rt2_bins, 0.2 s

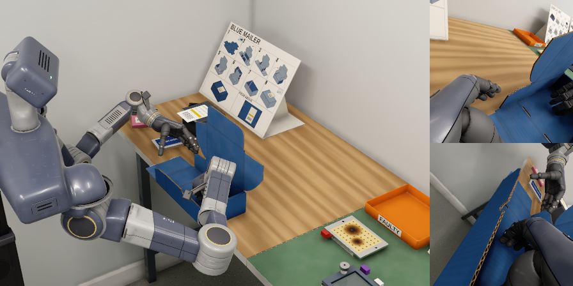R 511 -32 17, 25 3 -97, -3 100 2, 73, tips 13 1 124, 19 89 125, 4 90 125, -13 91 122, -28 92 108. L 552 216 57, -29 -82 -50, -95 31 3, 96, tips 15 12 123, 21 -105 124, 4 -106 126, -13 -107 121, -28 -104 102. Base. Camera -308 -1372 1221, 45 72 -53, 85 -53 0

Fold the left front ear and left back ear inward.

0 128 128 128 128 128 128 68 128 128 128 128 128 128 128 128 128 128 128 128 128 128 128 129 128 127 127 128 128 0 128 128 128 128 128 128 128 128 128 128 128 128 128 128 128 128 128 128
